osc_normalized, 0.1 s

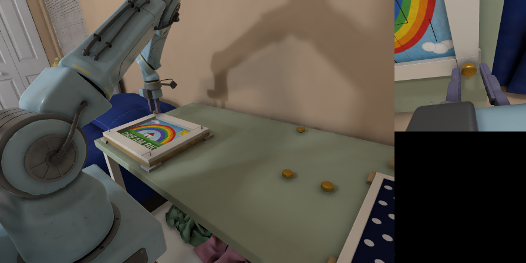R 510 368 56, 0 0 -100, -8 100 0, 31. Base. Camera 46 -381 341, 60 67 -42, 71 -70 -10

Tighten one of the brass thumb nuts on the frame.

[0.003, 0.005, 0.000, 0.001, -0.002, 0.126, 0.14, 0.000, 0.000, 0.000]
